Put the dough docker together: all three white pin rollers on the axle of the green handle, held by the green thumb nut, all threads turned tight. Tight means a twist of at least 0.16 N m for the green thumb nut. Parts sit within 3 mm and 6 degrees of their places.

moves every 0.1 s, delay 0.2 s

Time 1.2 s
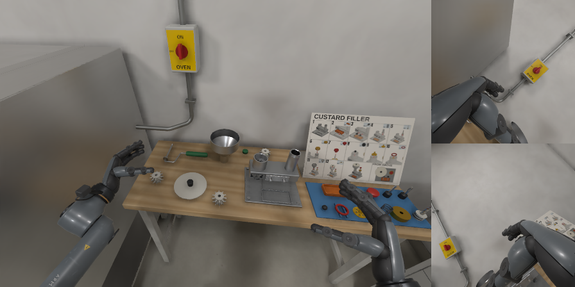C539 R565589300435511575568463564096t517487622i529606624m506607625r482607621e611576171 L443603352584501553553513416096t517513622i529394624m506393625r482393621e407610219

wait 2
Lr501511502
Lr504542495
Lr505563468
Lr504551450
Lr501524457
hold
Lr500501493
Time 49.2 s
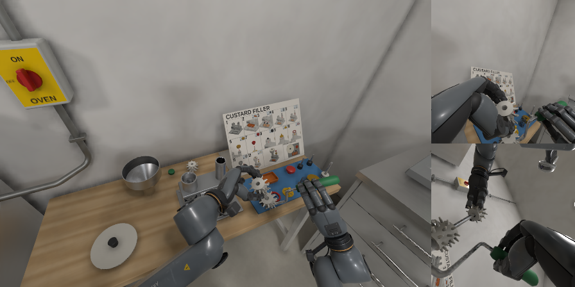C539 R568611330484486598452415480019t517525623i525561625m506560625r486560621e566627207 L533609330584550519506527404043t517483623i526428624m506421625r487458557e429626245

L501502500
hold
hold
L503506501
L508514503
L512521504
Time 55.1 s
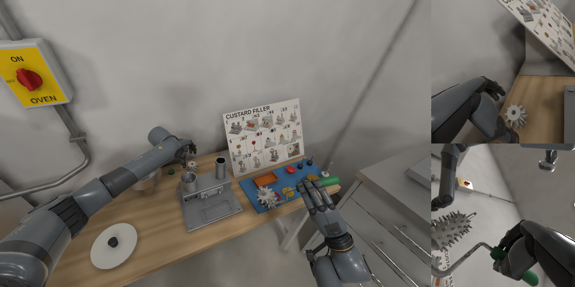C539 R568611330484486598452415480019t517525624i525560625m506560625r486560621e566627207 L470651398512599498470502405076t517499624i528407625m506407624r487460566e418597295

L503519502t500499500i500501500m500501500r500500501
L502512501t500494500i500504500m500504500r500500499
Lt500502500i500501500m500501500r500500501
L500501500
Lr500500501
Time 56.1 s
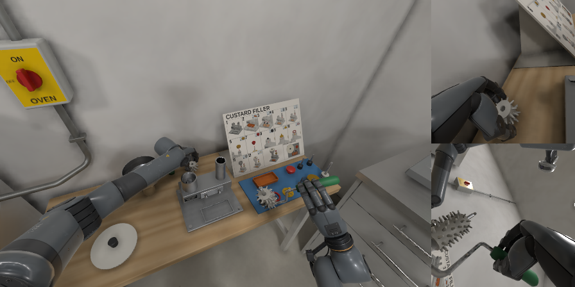C539 R568611330484486598452415480019t517525624i525560625m506560625r486560621e566627207 L472662399512599498470502405051t517488624i527420625m506420625r487460567e423598296

Lt501492499i500502499m500500499r500500498
Lt502485498i500505499m500501499r500500497
Lt502485498i499508499m500504499
Lt501485498i499511499m500507499r500500497
Li499512499m500508499r500500497
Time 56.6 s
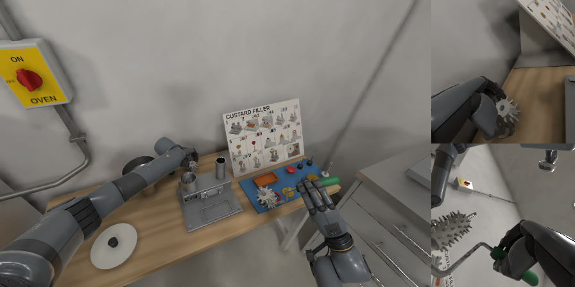C539 R568611330484486598452415480019t517525624i525560625m506560625r486560621e566627207 L472662399512599498470502405047t517484623i527420624m506422624r487460564e423598296

Lm500507499r500500497
Lr500500497
hold
L500495498m500505499r500499497
L499488496502500500500
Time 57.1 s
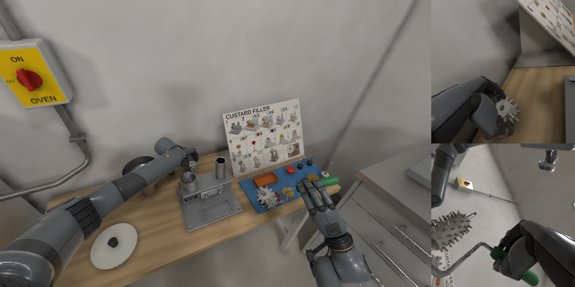C539 R568611330484486598452415480019t517525624i525560625m506560625r486560621e566627207 L472662399512599498470502405045t517484623i526421625m506424624r487460560e423598296

L498479494504500499500
L497470490505501499500r500499499
L500462485507502498500
L504456479509502497500
L508453474512502496500
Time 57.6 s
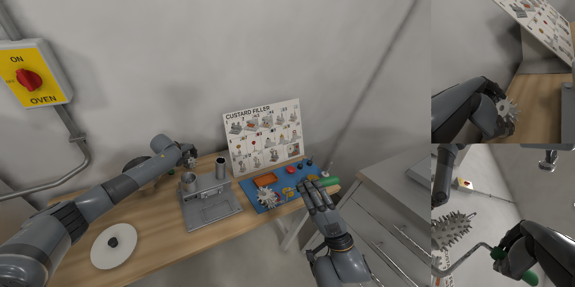C539 R568611329484486598452415480019t517525624i525560625m506560625r486560621e566627206 L471649395513599506469510406046t516484623i526421625m506424624r487458557e414598291

L509453471514502495500
L510456469516501494500
L511458467516501493500
Rt503534487r500496499 L513462463514501492500
L515466460511501491500
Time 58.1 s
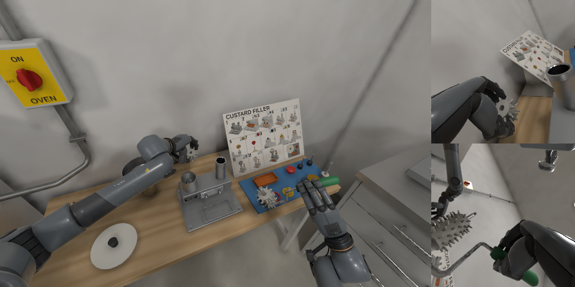C539 R568611330484486598452415480019t517525624i525560625m506560625r486560621e566627207 L477625381522592531469537413046t516484623i526421625m506424624r487458557e403601275

L518471459507500491500
L523476458503500491500
L527482458499500491500
L530488458496501491500e510513485
L533491459493502491500
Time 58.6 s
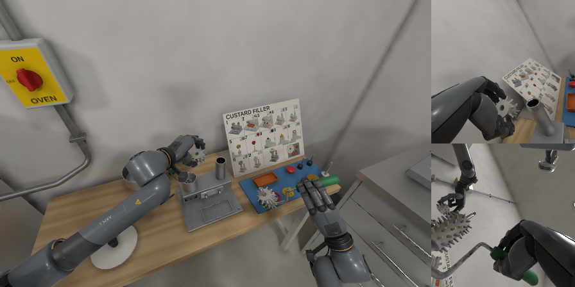C539 R568611330484486598452415480019t517525623i525560625m506560625r486560621e566627207 L488609360536584541476551417046t516484623i526421625m506424624r487458557e404610259

L535494461490502492500
L536495464488502493500
L537496467488503494500
L534497471488504494500
L528498476490503495500
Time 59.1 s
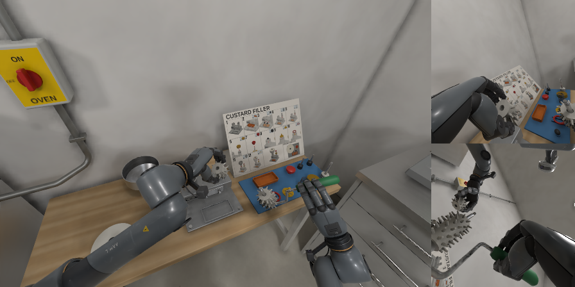C539 R568611330484486598452415480019t517525623i525560625m506560625r486560621e566627207 L508606339549583525480539410045t516484623i526421625m506424624r487458557e413617258

L521498482492503497500
L514499488495502498500
L509500493497501499500
L504500497
L501499499499501500500
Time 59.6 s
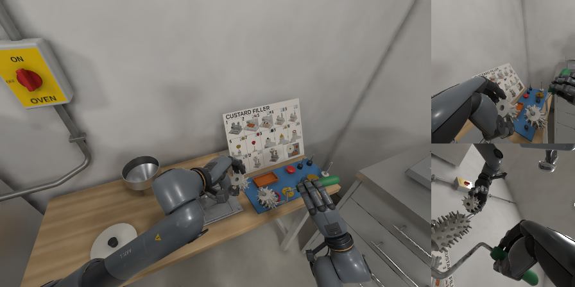C539 R568611330484486598452415480019t517525623i525560625m506560625r486560621e566627207 L518605330555582513479529407045t516484623i526421625m506424624r487458557e420620261

hold
Rt504534487m500489495r500495498 Lt503485498r500499499
hold
hold
L507498498502499501500
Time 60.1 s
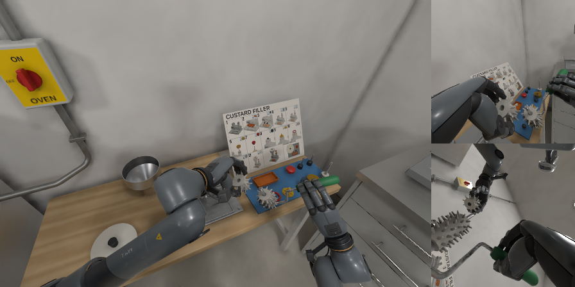C539 R568611330484486598452415480019t517525623i525560625m506560625r486560621e566627207 L519605330555583511478528407046t517484623i526421625m506424624r486457556e420620261

L515496496503498502500e514502511
L522495495504497504500e521503516
L525495495504497504500e524503517
L520500497503498503500
L513506499t500485498
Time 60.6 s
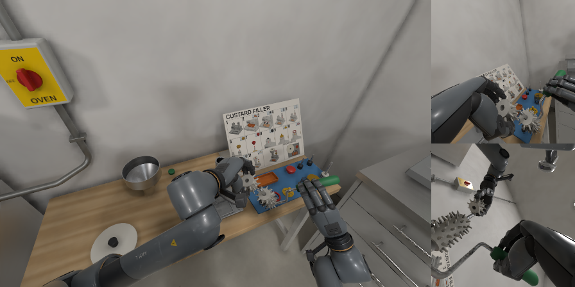C539 R568611330484486598452415480019t517525623i525560625m506560625r486560621e566627207 L527604328550584518480532407046t518484623i526421625m506424624r486457556e428621267

L508509500
L505510501
L504509501
L505509501
L505509501
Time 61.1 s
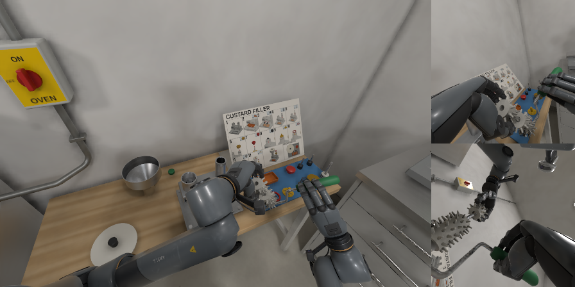C539 R568611330484486598452415480019t517525623i525560625m506560625r486560621e566627207 L532608329549585519480532408045t516484623i526421625m506424624r486457556e431622267

L505508501
hold
L500501500
hold
hold
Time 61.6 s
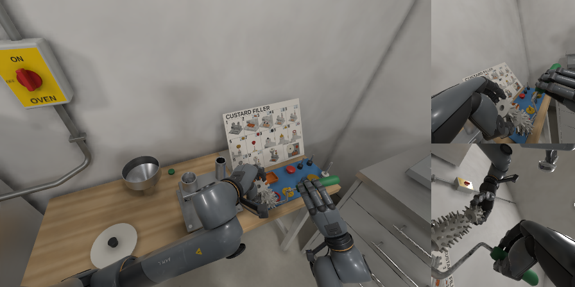C539 R568611330484486598452415480019t517525623i525560625m506560625r486560621e566627207 L534611329549585519480532408045t516484623i526421625m506424624r486457556e432622266

L503505501
L505511502
L506512502
L505510501t502489499i499508499m500504499
L503506500t501496500i500503500m500501500
L501502500t500501500i500499500m500499500
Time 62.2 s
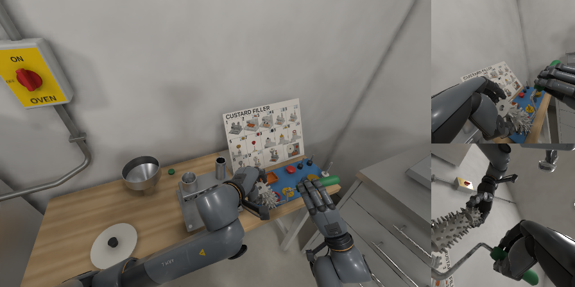C539 R568611330484486598452415480019t517525623i525560625m506560625r486560621e566627207 L536615330549585519480532408045t516484623i526421625m506424624r486457556e433623266

Li500499500
Lt500501500i500498500m500498500
Lt500502500i500498500m500497500
Lt500505500i500495500m500492500r500501502
Lt500510500i501491500m500487500r500501505
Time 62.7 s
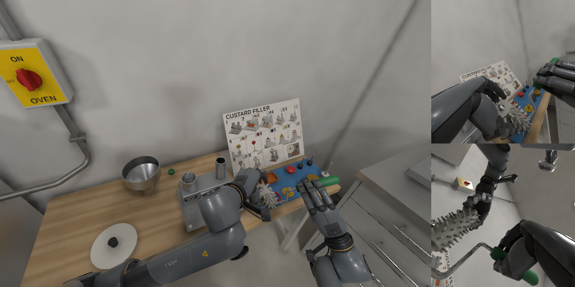C539 R568611330484486598452415480019t517525623i525560625m506560625r486560621e566627207 L536616330549585519480532408050t516487623i527418625m506422624r486457556e433623265

Lt500508500i501494500m500490500r500501505
Lt500504500m500495500r500501505
Lr500501505
Rt505534487i499484494m500490495r500495498 Lm500501500r500501505
hold
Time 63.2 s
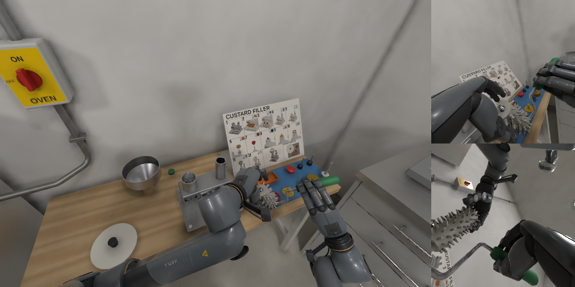C539 R568611330484486598452415480019t517525623i525560625m506560625r486560621e566627207 L536616330549585519480532408069t516496623i527411625m506410624r487459562e433623265

hold
L496494498500499500500t500502500i500499500m500498500
L492486496499498500500t500503500i500498500e498498503
L486476494498497500500t501504500i500496500m500496500
L481469495498496499500t501499500i500501500m500501500
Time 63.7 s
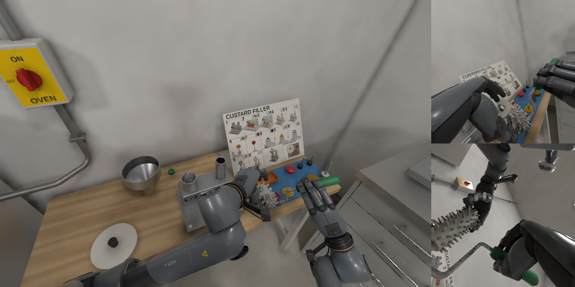C539 R568611329484486598452415480019t517525624i525560625m506560624r486560621e566627206 L535615330549585519481532407070t516497623i527410625m506410625r487459566e432623266

L475467499497493499500t500493500i500504500m500503500r500500499
L470470505495489499500t500497500i500502500m500502500r500500501
L468481515494486499500t500499500m500501500
L468493525493484499500t500495500i500503500m500503500r500500499
L468504531493482501500t500498500i500502500m500502500r500501500e503499506
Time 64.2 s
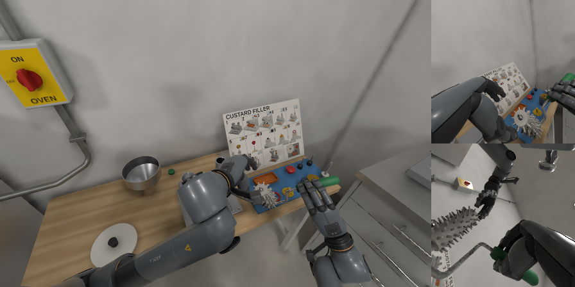C539 R568611330484486598452415480019t517525624i525560625m506560624r486560621e566627207 L523600330548585520494526404067t517494624i527411625m506410625r487459566e434623268

L468511535494482501500t500498500i500501500e501498506
L468516537494483502500t500493500i500503500m500504500r500500499e501499505
L469520537493483502500t500496500i500505500m500505500r500499500e502498506
L470522536493483503500m500505500
L470523536494483503500t500499500i500501500m500501500r500500501
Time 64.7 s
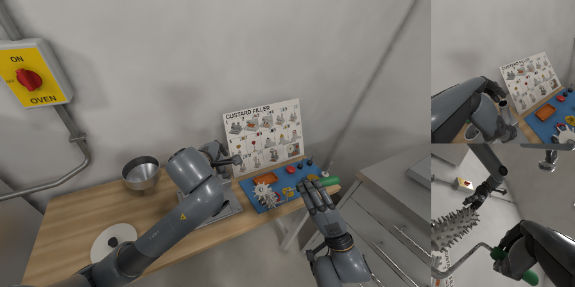C539 R568611330484486598452415480019t517525624i525560625m506560624r486560621e566627207 L505604348540589523525514404058t517489624i527414625m506414625r487460566e436622270

L470523536494483503500t500493500i500503500m500503500r500500499
L470524535493483503500t500501500i500501500m500501500r500501500
L471524533493483503500t500496500i500503500m500504500r500500499
L472524531493483504500t500502500m500501500r500500501
L472524529493483504500m500501500e505491518
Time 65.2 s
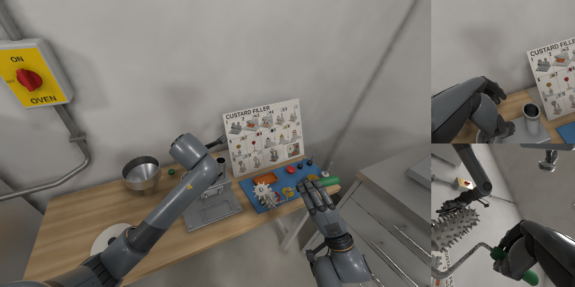C539 R568611330484486598452415480019t517525624i525560625m506560624r486560621e566627207 L488617367529593522553503415050t517485624i527418625m506419625r487460566e439620276

L472523528492484504500
L472522526492484504500
L474521523492484503500
L475520520492484503500
L475519518492484504500
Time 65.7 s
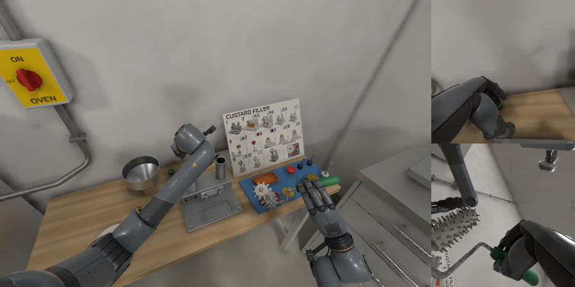C539 R568611329484486598452415480019t517525624i525560625m506560624r486560621e566627206 L473631381517598514576496435050t517486624i527420625m506420625r487460567e443615286

L475517517492484504500
L475516515492484503500
L476515512492485503500
L479513509492486503500
L482509506493488503500
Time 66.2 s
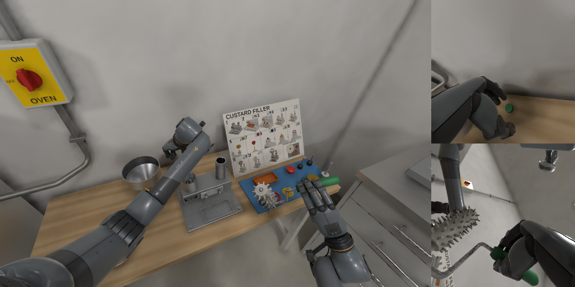C539 R568611329484486598452415480019t517525624i525560625m506560624r486560621e566627206 L459641390509600501592493462050t517486624i527420625m506420625r487460567e448606296

L485507503495490502500
L489505502496493502500
L493503502498496501500
L497502501499498501500
hold
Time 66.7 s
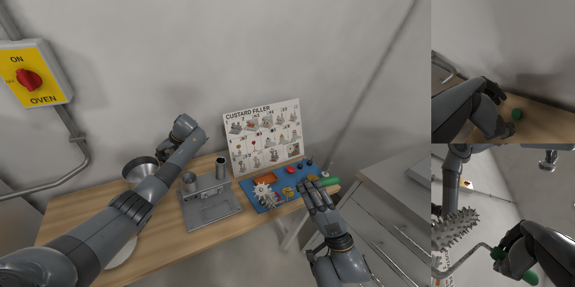C539 R568611329484486598452415480019t517525624i525560625m506560624r486560621e566627206 L451645392505600492598493480050t517486624i527420625m506420625r487460567e452600302

hold
hold
L499506499
L499513499t500499500m500501500
L498522498501500501500t500499500i500501500
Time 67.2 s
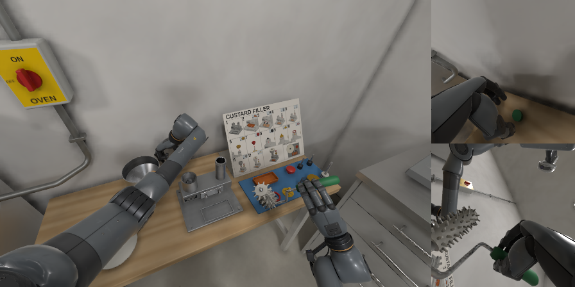C539 R568611330484486598452415480019t517525624i525560625m506560624r486560621e566627207 L450646392505600491598494481050t517486624i527420625m506420625r487460567e452599303

L498528498501500502500t500498500i500503500m500502500
L496529498501500502500t500497500i500502500r500500499
L496525499t500498500i500502500m500502500r500501500
L496520499t500498500r500500499
L498513500t500493499i500504499m500504499r500500498
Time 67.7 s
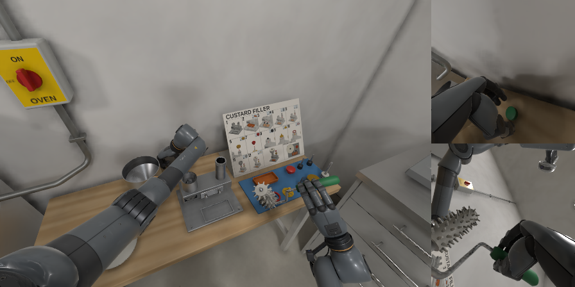C539 R568611330484486598452415480019t517525624i525560625m506560624r486560621e566627206 L449659391502600492598496481045t517484624i526422625m506422625r487460566e454600302

L499506500t500499500i500501500m500501500r500499500
Lt500495500i500503500m500503500r500500499
Lt500503500i500499500m500499500r500500501
Lt500499500i500502500m500502500r500500501
Lt500494500i499507500m500507500
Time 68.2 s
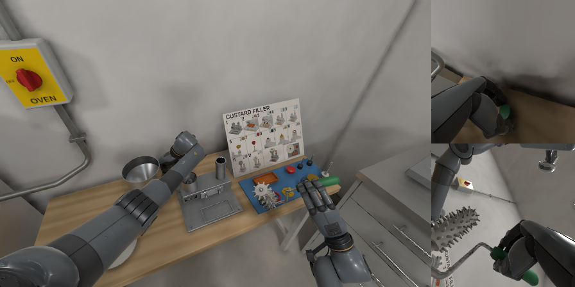C539 R568611330484486598452415480019t517525624i525560625m506560624r486560621e566627207 L448664391502600493598496481039t517480623i526425624m506425624r487460566e455600302

Lt500489500i499511500m500511500
Lt500489500i499512500m500512500
Lt500499500i500501500m500501500
Lt501495498i500501499m500500499r500500499
Lt501489497i500502499m500501498r500500497
Lt501492498
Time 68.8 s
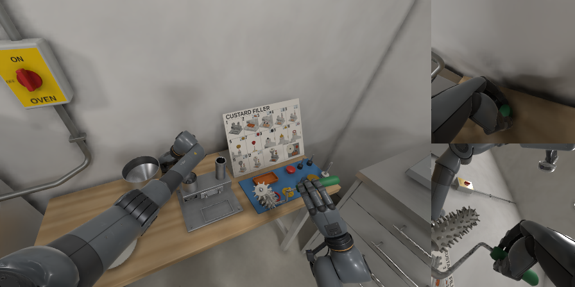C539 R568611330484486598452415480019t517525624i525560625m506560624r486560621e566627207 L448664391502600493598496481025t517475624i525433625m506433625r487459566e454600302

Lt501492499i500506499m500505499r500500497
Lr500500497
Lr500500497
Lt501492498r500500497
hold
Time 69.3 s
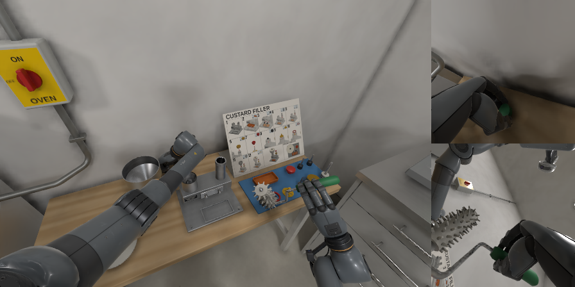C539 R568611330484486598452415480019t517525624i525560625m506560624r486560621e566627207 L448664391502600493598496481023t517473624i525433625m506434624r487459562e455600302

L500498499i500504499m500503499r500499497
L502492499501501500500
L504485499502503500500
Rm500491497r499495498 L508475498503504500500r500499499
L512467497504505499500e488509492
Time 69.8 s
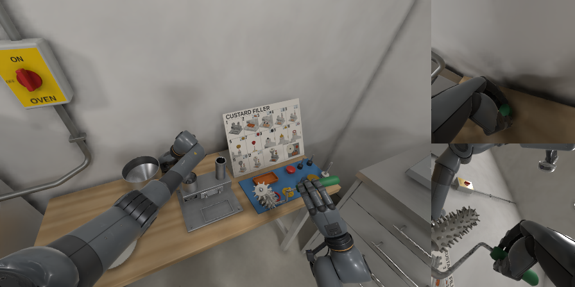C539 R568611329484486598452415480019t517525624i525560625m506560624r486560621e566627206 L448662391502600493598497480023t517473623i525433625m506434625r487458558e453602300

L520461497505507499500e490507493
L526458496505509499500t501490497i500506498m500505498r500499499e495507494
L530458493507511499500t501488497e496509492
L531460491509513498500i500507498
L530462487509515497500m500505498
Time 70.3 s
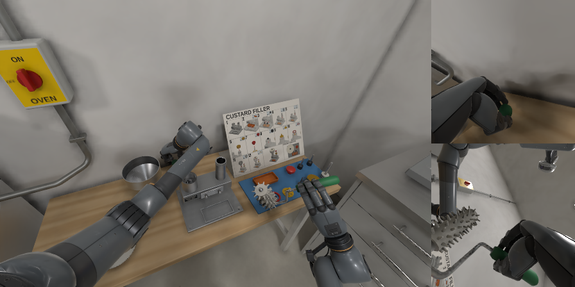C539 R568611330484486598452415480019t517525623i525560625m506560625r486560621e566627207 L458642390503600502594498467023t517473623i525433624m506434624r486457557e449607296

L529463484509516497500
L529465481509516497500
L529468478509515496500
L529470475508516496500
L529472472507516496500
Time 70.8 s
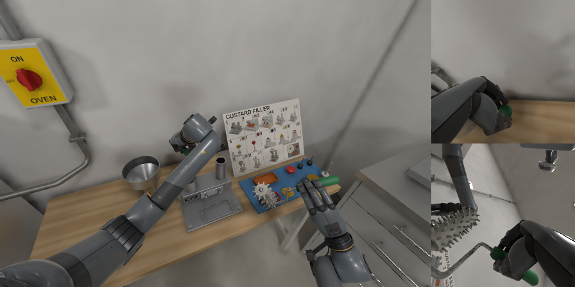C539 R568611330484486598452415480019t517525623i525560625m506560625r486560621e566627207 L475622383511598518581501442023t517473623i525433624m506434624r486457556e446613289

L530474469507516496500e494508487
L530476466506517496500
L530479463506517496500
L530483461505517496500
L530486460504517497500
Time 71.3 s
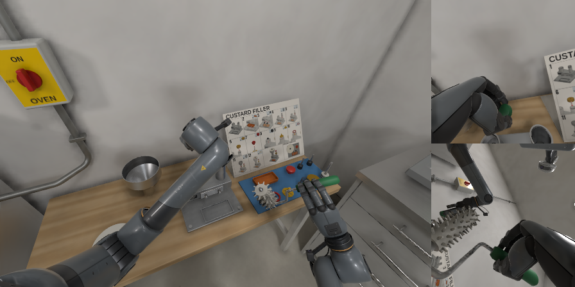C539 R568611330484486598452415480019t517525623i525560625m506560625r486560621e566627207 L492608367525593526561506421023t517473623i525433624m506434624r486457556e444618281

L530488459503517497500e497506488
L531492459502517498500
L532495459501518499500
L532498461501517500500
L531501464501516501500
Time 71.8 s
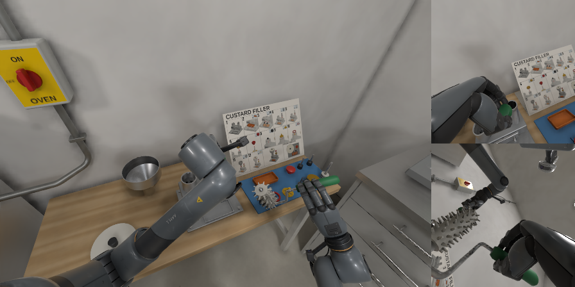C539 R568611330484486598452415480019t517525623i525560625m506560625r486560621e566627207 L509601346537590522533510406023t517473623i525433624m506434624r486457556e443621274

Rt505534487m500490496r499495498 L528504470500514502500
L523504478499511502500
L516503485499508501500t501490498i500505499m500504499e501499503
L510503491500506501500t501492498i500504499m500503499e499499503
L505502495e500500501
